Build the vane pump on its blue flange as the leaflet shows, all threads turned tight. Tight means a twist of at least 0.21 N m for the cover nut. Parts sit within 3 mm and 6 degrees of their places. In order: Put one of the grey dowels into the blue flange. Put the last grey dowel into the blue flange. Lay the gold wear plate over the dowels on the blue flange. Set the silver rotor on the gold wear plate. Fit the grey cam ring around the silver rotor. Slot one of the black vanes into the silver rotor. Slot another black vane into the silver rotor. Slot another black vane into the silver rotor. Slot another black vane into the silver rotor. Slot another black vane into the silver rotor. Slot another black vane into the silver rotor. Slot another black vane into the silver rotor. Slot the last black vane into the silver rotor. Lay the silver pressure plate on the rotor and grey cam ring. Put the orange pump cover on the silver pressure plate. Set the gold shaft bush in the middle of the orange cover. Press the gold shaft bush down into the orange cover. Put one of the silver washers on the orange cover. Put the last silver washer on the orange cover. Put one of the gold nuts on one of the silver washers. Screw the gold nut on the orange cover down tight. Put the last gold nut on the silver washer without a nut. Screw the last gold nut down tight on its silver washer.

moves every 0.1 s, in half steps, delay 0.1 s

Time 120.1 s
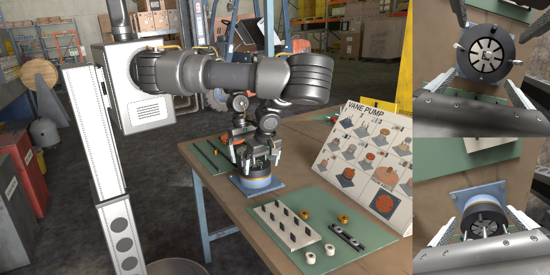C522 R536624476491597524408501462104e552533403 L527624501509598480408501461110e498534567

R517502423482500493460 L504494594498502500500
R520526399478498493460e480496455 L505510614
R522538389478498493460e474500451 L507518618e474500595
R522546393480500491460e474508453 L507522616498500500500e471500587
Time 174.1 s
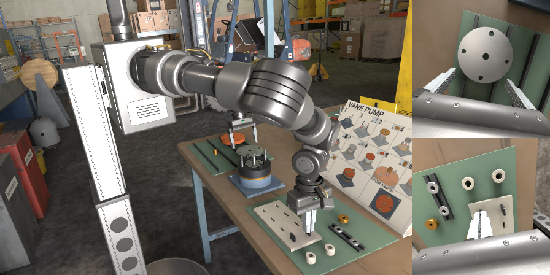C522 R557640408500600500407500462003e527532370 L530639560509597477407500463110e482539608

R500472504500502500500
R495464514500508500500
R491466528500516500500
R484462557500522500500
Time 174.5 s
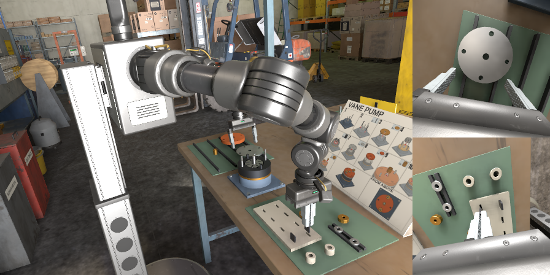C522 R556635410500600500406500466003e526531369 L530639560509597477407500463110e482539608

R479458583500526500500
R476456601500526500500
R474458605500524502500
R472460605500524502500e563484571
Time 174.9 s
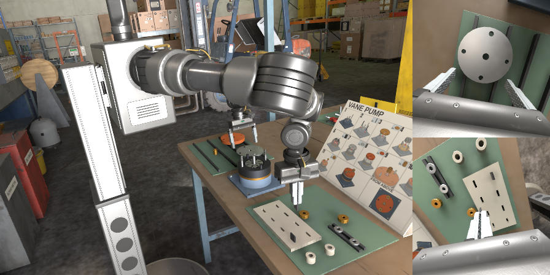C522 R552627426501600500402501483003e532530374 L530639560509597477407500463110e482539608

R472462601500522502500e563480579
R472464601500522500500e561478588 Le500498500
R472464605500522500500
R472466605500522500500
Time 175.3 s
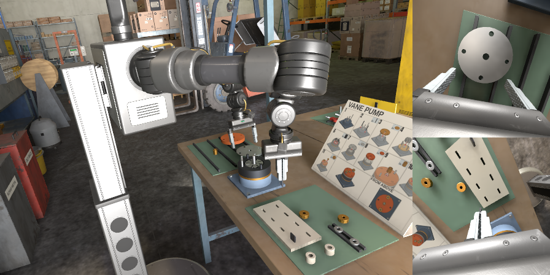C522 R546619447501600500400501498003e545526390 L530639560509597477407500463110e482539608

R472466605500522502500e550462614
R470470605500522502500e543454620
R472470605500522500500e533464621
R472472607502524500500e523474617
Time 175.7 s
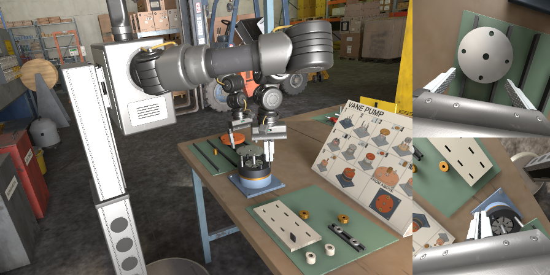C522 R541613468500600499401500513003e555520413 L530639560509597477407500463110e482539608

R472476605502526500500
R474486599502528500500
R477498587500528500500
R484516555500522500500
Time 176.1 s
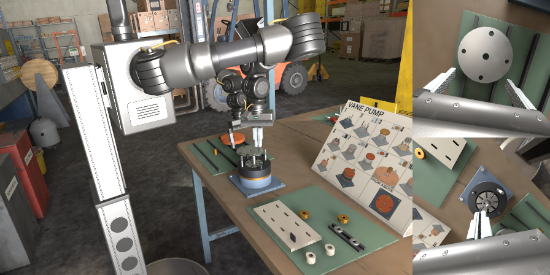C522 R535609489501600500405501531003e559515437 L530639560509597477407500463110e482539608

R493532526500514500500
R498540504
R500538498502502500500
R500524498
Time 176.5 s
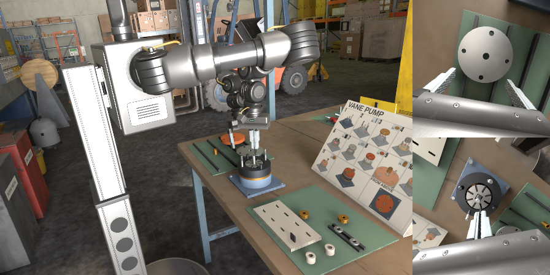C522 R534615495500600500408500539003e559520446 L530639560509597477407500463110e482539608

hold
hold
hold
hold
